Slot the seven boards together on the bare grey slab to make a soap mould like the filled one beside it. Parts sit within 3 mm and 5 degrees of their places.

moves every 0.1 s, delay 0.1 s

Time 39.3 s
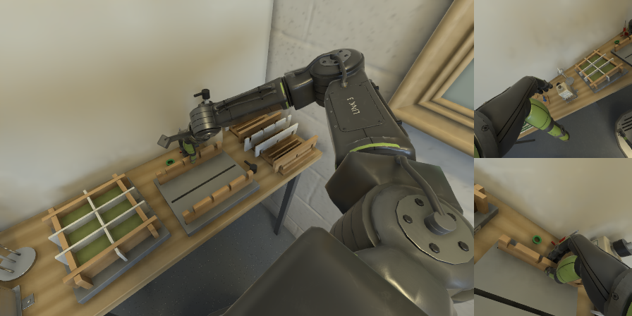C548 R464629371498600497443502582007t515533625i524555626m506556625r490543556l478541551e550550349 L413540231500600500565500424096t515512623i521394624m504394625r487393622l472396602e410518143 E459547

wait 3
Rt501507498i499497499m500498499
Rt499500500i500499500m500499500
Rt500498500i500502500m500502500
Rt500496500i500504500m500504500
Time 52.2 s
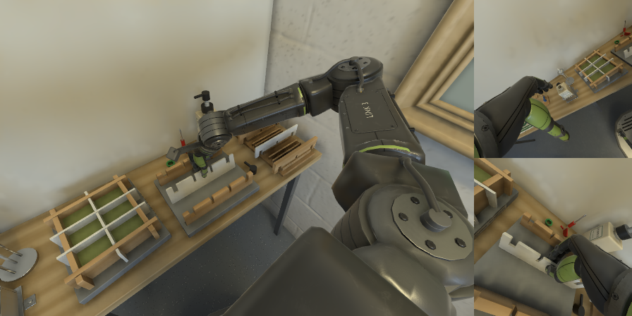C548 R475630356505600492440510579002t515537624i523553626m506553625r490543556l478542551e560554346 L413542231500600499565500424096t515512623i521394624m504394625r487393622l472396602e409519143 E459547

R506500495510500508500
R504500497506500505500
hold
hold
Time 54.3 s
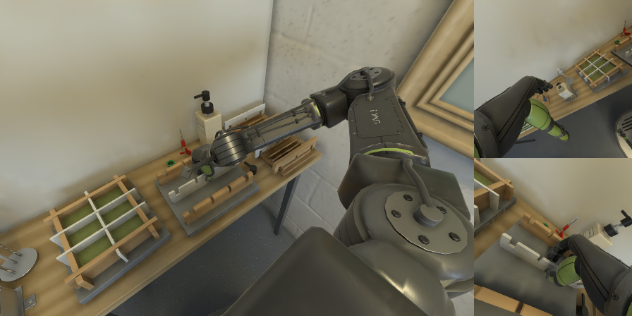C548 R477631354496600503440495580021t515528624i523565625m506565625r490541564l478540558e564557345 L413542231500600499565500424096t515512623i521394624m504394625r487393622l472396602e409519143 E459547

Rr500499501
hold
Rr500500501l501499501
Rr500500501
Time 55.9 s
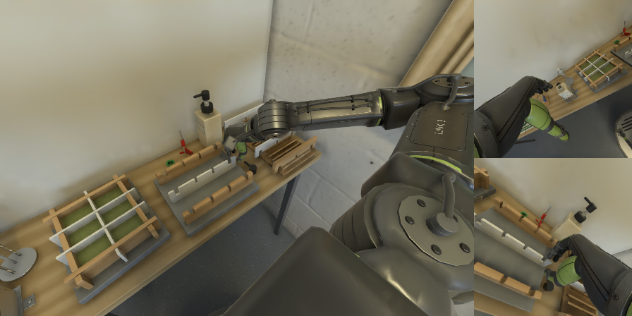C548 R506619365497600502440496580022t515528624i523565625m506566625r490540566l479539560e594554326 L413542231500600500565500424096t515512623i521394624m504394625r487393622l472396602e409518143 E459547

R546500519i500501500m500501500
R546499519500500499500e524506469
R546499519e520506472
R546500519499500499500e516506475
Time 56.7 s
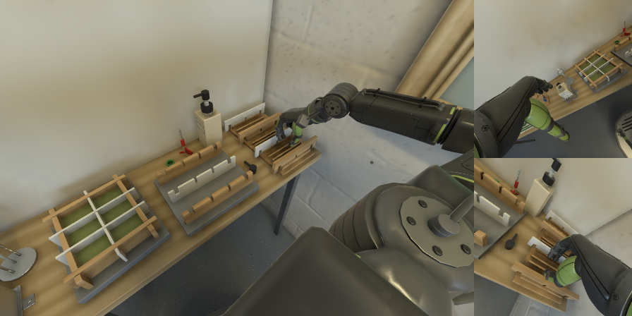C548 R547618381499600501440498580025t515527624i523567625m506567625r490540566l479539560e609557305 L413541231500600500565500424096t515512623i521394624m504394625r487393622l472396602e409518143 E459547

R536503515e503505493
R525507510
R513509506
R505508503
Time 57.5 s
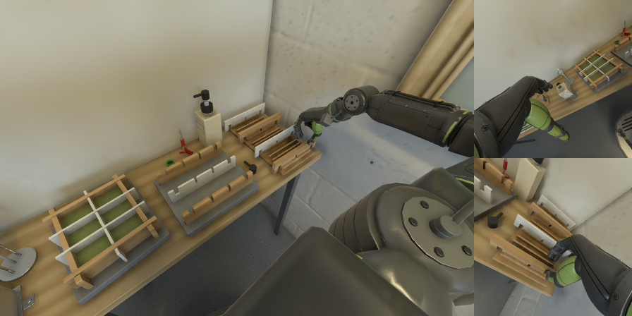C548 R559623386499600501439499580026t515527624i523567625m506568625r490540566l479539560e609558303 L413541231500600500565500424096t515512623i521394624m504394625r487393622l472396602e409518143 E459547

hold
hold
hold
R497499500
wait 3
R498502500499500500500
R498506500
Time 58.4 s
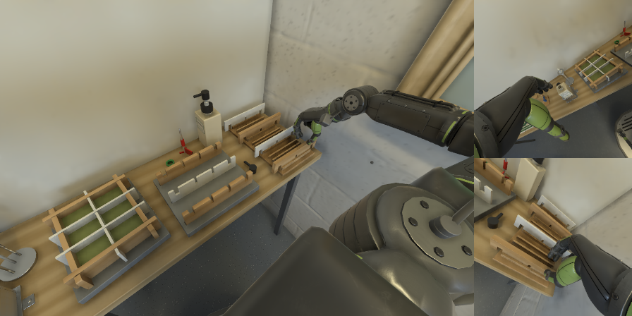C548 R559623386499600501439499580026t515527624i523567625m506568625r490540566l479539560e609558304 L413541231500600500565500424096t515512623i521394624m504394625r487393622l472396602e409518143 E459547

R497511500499500499500
R497515500
R498516501
R498516501t500504500i500496500m500495500
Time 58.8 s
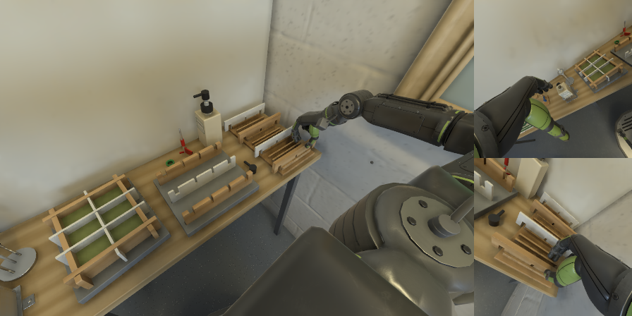C548 R558629386500600499439501580026t515527624i523567625m506568625r490540566l479539560e608557306 L413541231500600500565500424096t515512623i521394624m504394625r487393622l472396602e409518143 E459547

R499512500
R499507500i500495500m500495500
R499503500t500503500i500495500m500495500
Ri500495500m500495500
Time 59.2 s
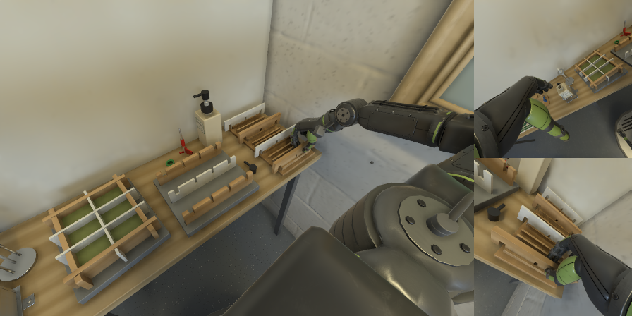C548 R558633386500600499439501580017t515530624i523563625m506562625r490540566l479539560e607557307 L413541231500600500565500424096t515512623i521394624m504394625r487393622l472396602e409518143 E459547

Rt500503500i500495500m500495500
Rt500498500i500495500m500495500
Ri500495500m500495500
Ri500495500m500497500
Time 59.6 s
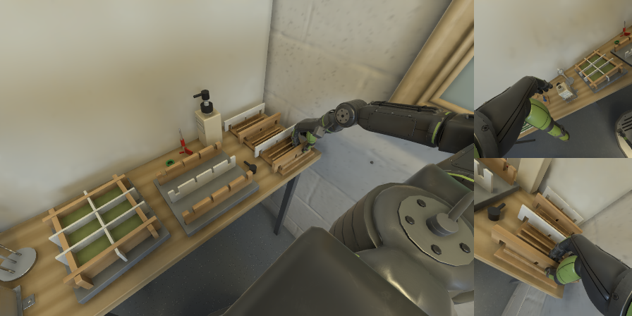C548 R558634386500600500439500580011t515531624i524557626m506556626r490540566l479539560e607557307 L413541231500600500565500424096t515512623i521394624m504394625r487393622l472396602e409518143 E459547

Ri500494500m500500499
R499496500t500505499i500498499m500498498
R499491499t500510498i499497498m500495498r500500497l500500498
R499481499t501515496i498496497m499494498l501500497
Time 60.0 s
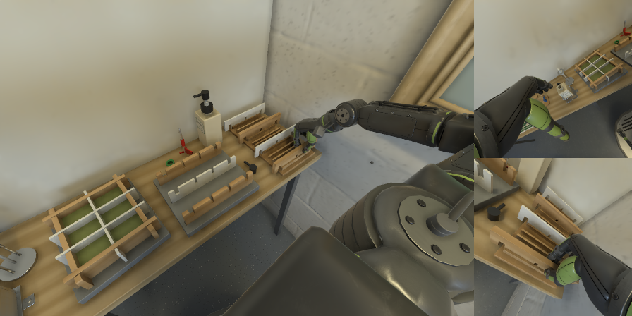C548 R558633386500600500439500580009t515529624i524553626m506554625r490540566l479539560e608557307 L413541231500600499565500424096t515512623i521394624m504394625r487393622l472396602e409518143 E459547

R499471500r500500497e504502492
R499462500i499494497m499493497r500500497l501501497e504505491
R498457499t501512497r500500497
R492462496500497500500i499493498r500500497l500500498
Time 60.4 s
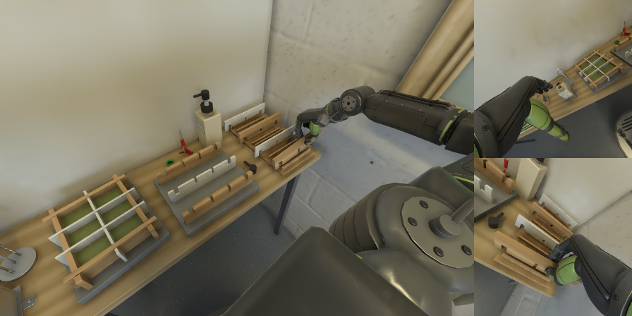C548 R558619386500600500440500580007t515531624i524554625m506553625r490540562l479539556e609558303 L413541231500600499565500424096t515512623i521394624m504394625r487393622l472396602e409518143 E459547

R483470493499493500500r500500497l500500498
R472481490499488499500
R462491486499484499500t501513496r500501497l500501498
R457496483499482500500
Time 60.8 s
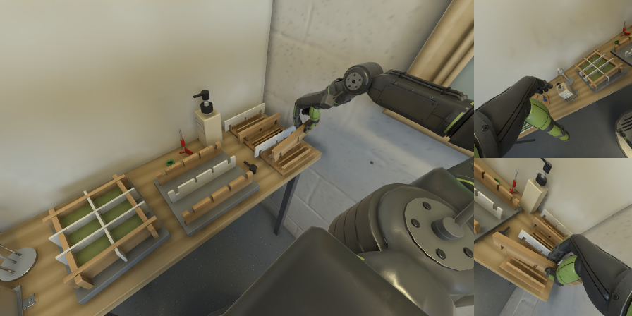C548 R549608382501600499429501571007t515531624i524553625m506553625r490540559l479540554e608557306 L413541231500600499565500424096t515512623i521394624m504394625r487393622l472396602e409518143 E459547

R455497482499481500500
R455498482499481500500r499501499l500501499
R455498483499482500500
R456498483499482500500
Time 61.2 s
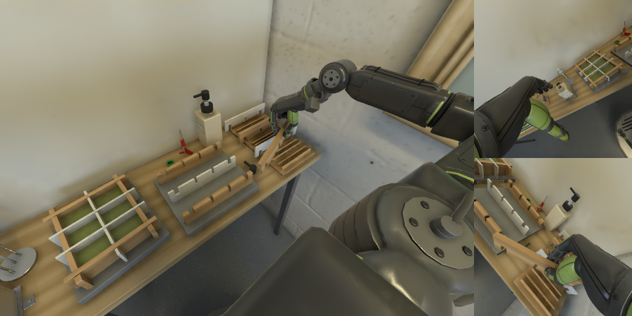C548 R530608375501600498412502548007t515531624i524553625m506553625r490541557l478541552e603555315 L413541231500600500565500424096t515512623i521394624m504394625r487393622l472396602e409518143 E459547

R456497482499481500500t500513496r500501499l500501499
R456497482499481500500
R455497482499481501500
R455498482499481501500
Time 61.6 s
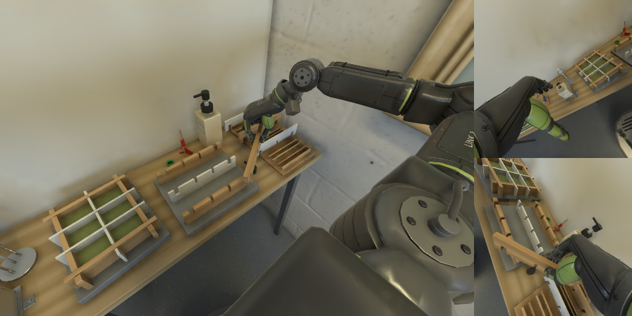C548 R511607367502600497402503521007t515531624i524553625m506553625r490542556l478542551e594553326 L413541231500600500565500424096t515512623i521394624m504394625r487393622l472396602e409518143 E459547

R456498483499482500500e470492526 Le500500500
R456497483499482500500e466491526
R456496482499481500500e463493525
R457498481499481500500e460495523
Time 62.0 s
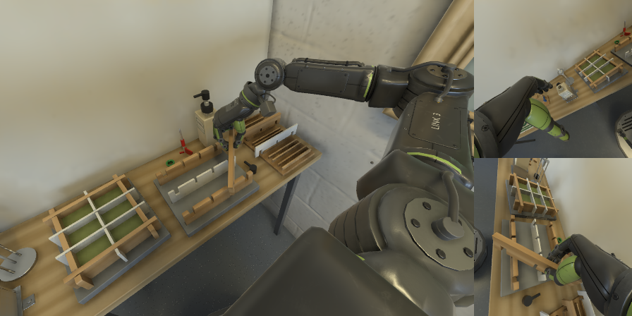C548 R491606360503600497400503492007t515531624i524553625m506553625r490542556l478542551e579550338 L413541231500600499565500424096t515512623i521394624m504394625r487393622l472396602e409518143 E459547

R457498482499482501500e457495521
R457498482499482500500e457496518
R457497482499481500500e453497516
R456497482499481501500e451499513
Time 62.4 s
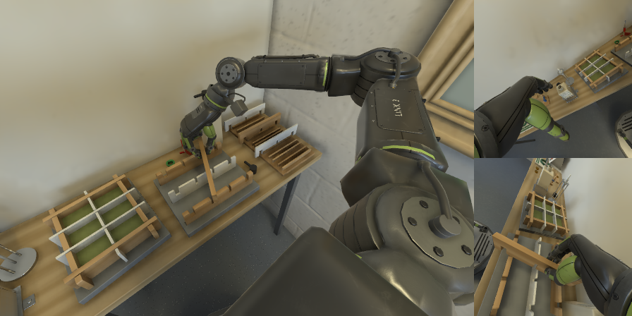C548 R472606352504600496407502464007t515531624i524553625m506553625r490542556l478542551e559548346 L413542231500600499565500424096t515512623i521394624m504394625r487393622l472396602e410518143 E459547

R458499483499483501500e453500509
R466505485499486500500
R476511489500489500500
R488517494500494500500
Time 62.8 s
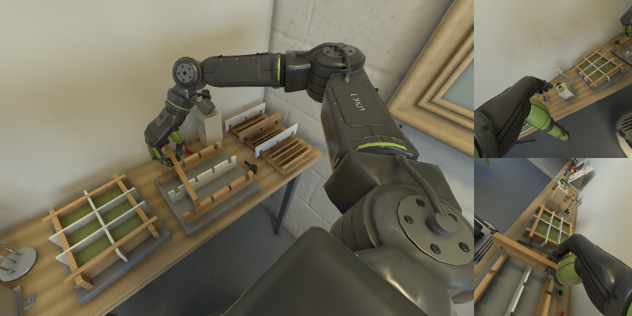C548 R455607346505600496418502443007t515531624i524553625m506553625r490542556l478542551e542549349 L413541231500600499565500424096t515512623i521394624m504394625r487393622l472396602e410518143 E459547

R496519498500498501500
R500515500
R501509500
hold
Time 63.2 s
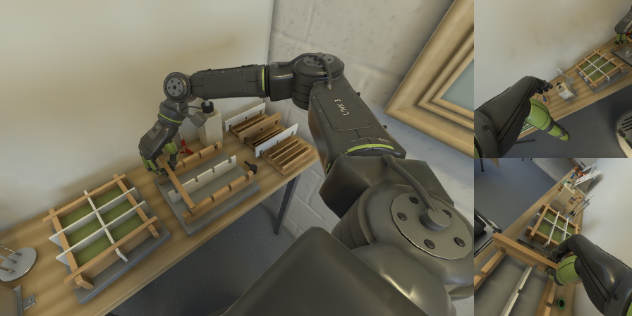C548 R453615345505600496420501440007t515531624i524553625m506553625r490542556l478542551e539553349 L413541231500600499565499424096t515512623i521394624m504394625r487393622l472396602e410518143 E459547

hold
hold
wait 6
R502499499i499495498m500493496r500501500
hold
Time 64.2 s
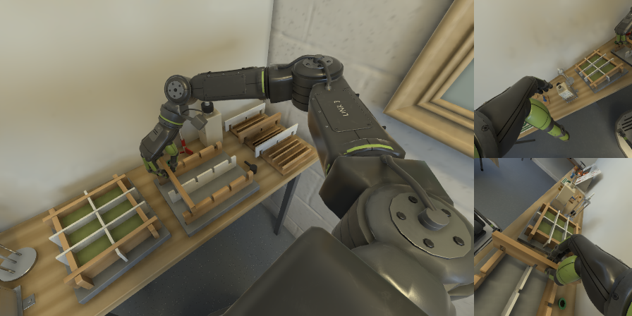C548 R453615345505600496420501440007t515531624i524553625m506553625r490542556l478542551e540553349 L413541231500600499565499424096t515512623i521394624m504394625r487393622l472396602e410518143 E459547

hold
hold
R501497500499499500500
R501495500497499500500
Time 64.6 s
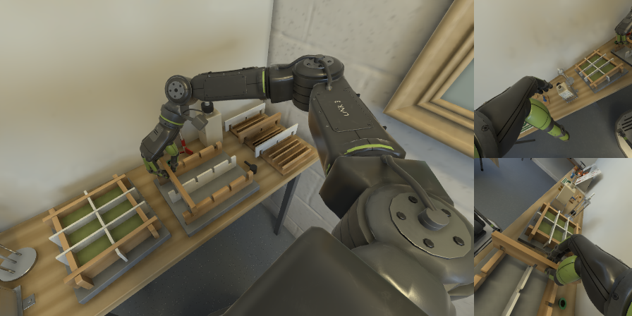C548 R453615345505600496420501440007t515531624i524553625m507553625r490543556l478542551e540553349 L413541231500600499565499424096t515512623i521394624m504394625r487393622l472396602e410518143 E459547

R500495500494499500500
R499496500492499499500
R499499500493499499500
R499500500496499500500
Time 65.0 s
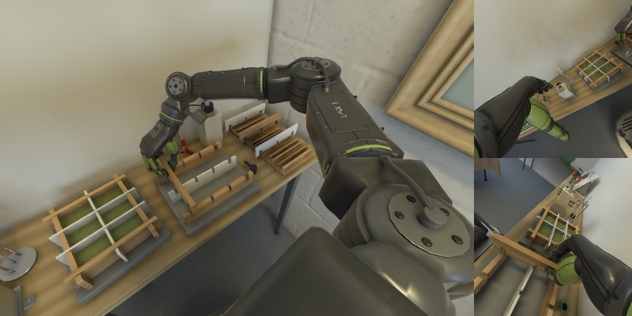C548 R453613345505599487421496438007t515531624i524553625m507553625r490543556l478542551e537555349 L413541231500600499565499424096t515512623i521394624m504394625r487393622l472396602e410518143 E459547

hold
R501499499
hold
hold
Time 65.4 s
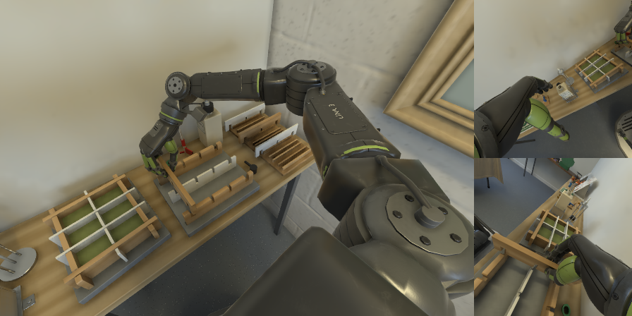C548 R453614345505599485422495438007t515531624i524553625m507553625r490543556l478542551e537556349 L413541231500600499565499424096t515512623i521394624m504394625r487393622l472396602e410518143 E459547

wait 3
R500500500499500499500
R500502500498501498500
R500506500498501498500
R500509501498500498500
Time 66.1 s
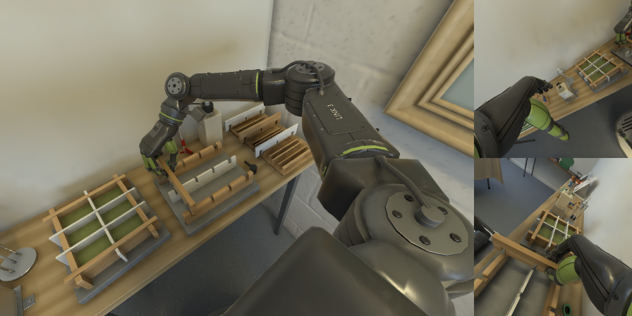C548 R453615345507598483421495439007t515531624i524553625m507553625r490543556l478542551e536557349 L413541231500600499565499424096t515512623i521394624m504394625r487393622l472396602e410518143 E459547

R500511500498500498500
R500513500e496505499
R500513500e495503500
R500512500
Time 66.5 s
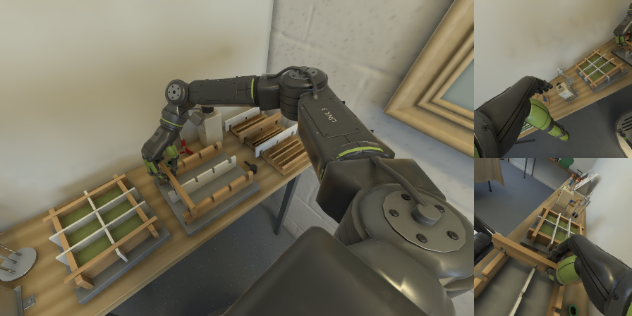C548 R453621345509598481421495439007t515531624i524553625m507553625r490543556l478542551e533559349 L413542231500600499565499424096t515512623i521394624m504394625r487393622l472396602e410519143 E459547

R501510499
R501507500t502513496m499492496
R501505500
R501503500
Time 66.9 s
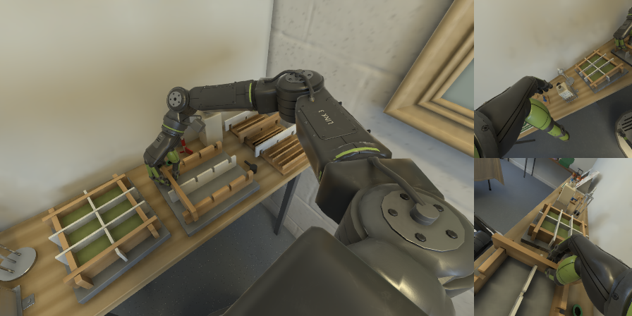C548 R453625345509598481421495439007t515531624i524553625m506553625r490543556l478542551e533560349 L413541231500600499565500424096t515512623i521394624m504394625r487393622l472396602e410518143 E459547

hold
hold
hold
hold
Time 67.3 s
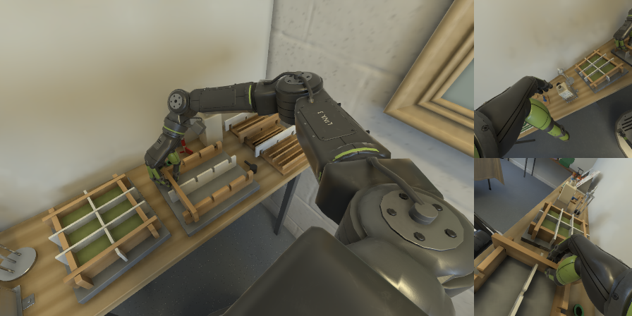C548 R453626345509598481421495439007t516531624i524553625m506553625r490543556l478542551e533561349 L413541231500600499565499424096t515512623i521394624m504394625r487393622l472396602e410518143 E459547

hold
R500500499
R500501499
R501503500499500500500
R501505500
R500507500
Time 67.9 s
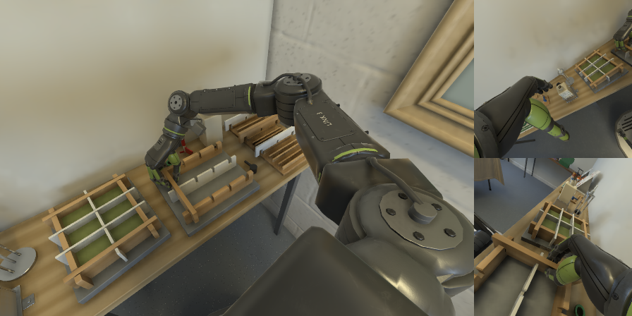C548 R453627345509598480421495439007t516531624i524553625m506553625r490543556l478542551e532562349 L413541231500600499565499424096t515512623i521394624m504394625r487393622l472396602e410518143 E459547

R500507500t501510498i499497499m499494497
R501505499t500503499i500499499m500498499
R501502499t500499500i500501500m500501500
Rt500497500i500503500m500503500
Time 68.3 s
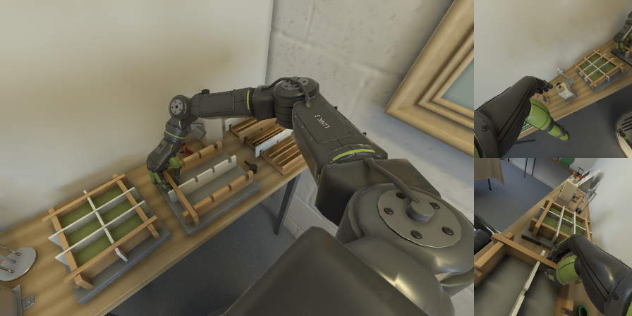C548 R453630345509598480421495439009t515529624i524554625m506553625r490543556l478542551e532563348 L413541231500600499565499424096t515512623i521394624m504394625r487393622l472396602e410518143 E459547

R501500500t500495500i500505500m500505500
Rt500492500i500513500m500514500r500498503l501498502
Rt500496500i500511500m500512500r500497504l500499503
Rt500501500r500498506l501498506
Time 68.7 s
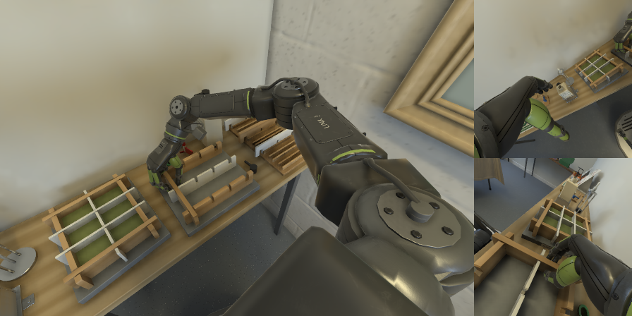C548 R453630345509598480421495439027t515523624i524565625m506565625r490541558l478541553e532564348 L413541231500600499565499424096t515512623i521394624m504394625r487393622l472396602e410518143 E459547

Rl500499503
R500498499l501498503
R500494500r500500502l500499503
R501488500r500500502
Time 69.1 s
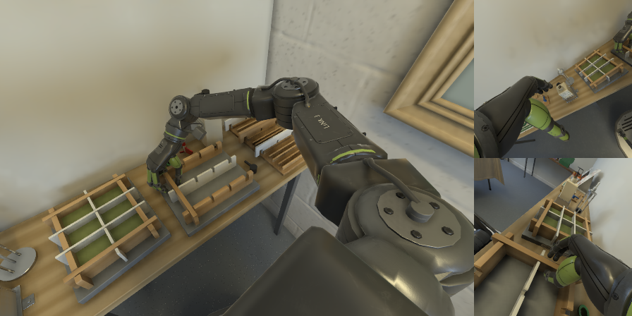C548 R452629345509598480421495439027t515526624i524567625m506568625r490540563l479539557e532563348 L413541231500600499565499424096t515512623i521394624m504394625r487393622l472396602e410518143 E459547

R503479500r500500502
R505474502500502500500r500500502l500500501e508484502
R513476508501506499500
R522484513502510499500m500501500
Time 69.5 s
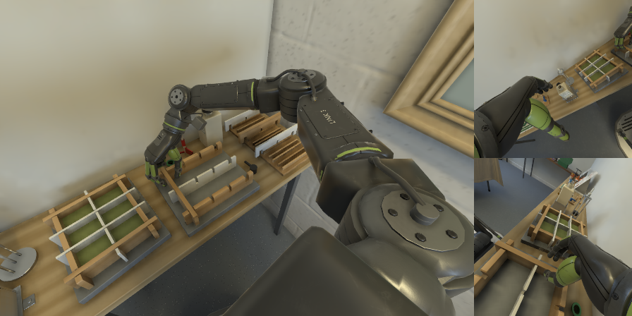C548 R455621347509598480418496442027t515526624i524567625m506568625r490540565l478539559e537558349 L413542231500600499565499424096t515512623i521394624m504394625r487393622l472396602e410518143 E459547

R531492519502514499500t500505499i499498500m500499500
R537496523502517499500t499500500i500501500m500501500
R539499524503519499500t500504499i500498500m500499500
R539500524503519499500t500507498i500496499m500496499r500500497l501501498e542492492
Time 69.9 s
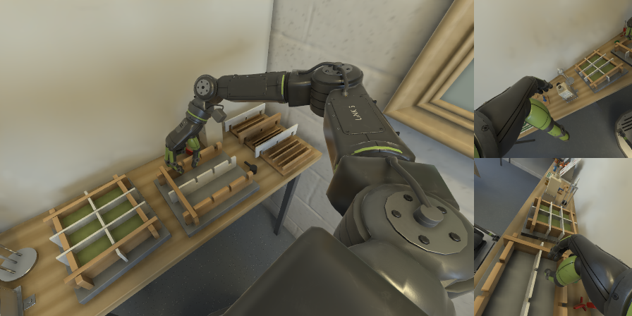C548 R470619356506598482407499464025t515528624i524567625m506568625r490540566l478539559e555556347 L413542231500600499565499424096t515512623i521394624m504394625r487393622l472396602e410518143 E459547

R538499524503519499500t501511498i499494499m500494499l501501497
R537498524503518499500t500496501i500501500m500501501r500500501l501500501
R538499524502518499500t499493502m500502501r500500502l500500502
R538500524502518499500t499493502
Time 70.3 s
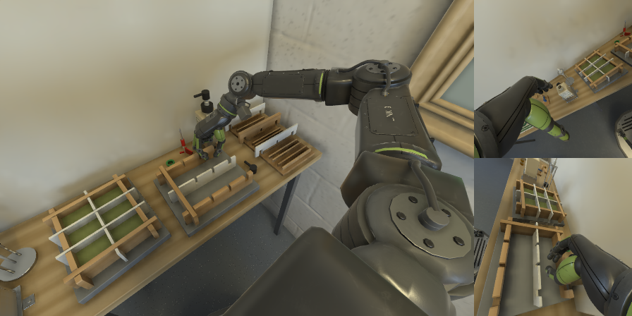C548 R486618366502599485400501492021t515530624i523565625m506566625r490540565l479539559e571553342 L413541231500600500565500424096t515512623i521394624m504394625r487393622l472396602e410518143 E459547

R538500524503519499500r500500501
R537499524503519499500
R537498524503518499500
R538499524503518498500i500499500m500499500
